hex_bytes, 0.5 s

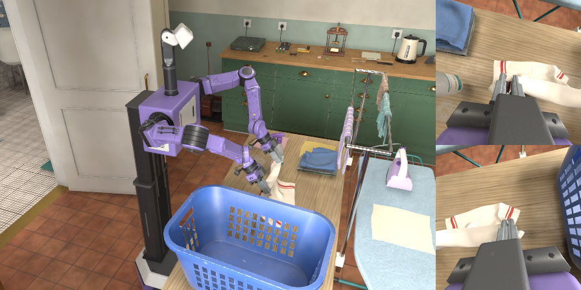R 217 1053 1301, 56 80 -20, -33 0 -94, 2. L 305 1053 1549, 56 80 -20, -33 0 -94, 15. Base. Camera 2032, 0 53 85, 100 1 0

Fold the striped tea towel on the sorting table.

4857F96D57FC7257F7FFF4867FD6DA81271D80CE22800800800
